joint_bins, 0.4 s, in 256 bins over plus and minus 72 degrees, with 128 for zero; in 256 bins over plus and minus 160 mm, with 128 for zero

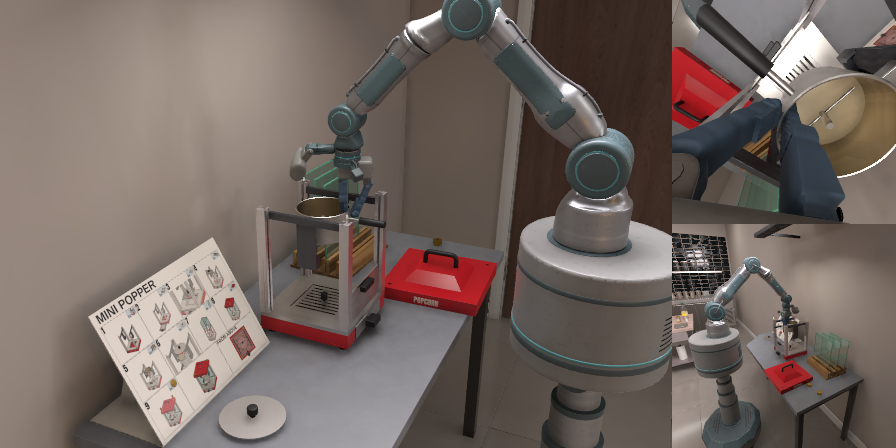R joints -15 40 98 -2 42 66, 587 139 300, 0 -2 -100, 77 64 -1, 5. Torso joints 310. Base. Camera -417 1404 959, 59 -71 -39, -77 -64 0

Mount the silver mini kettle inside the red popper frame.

129 137 128 129 120 126 1 128 128 128 128
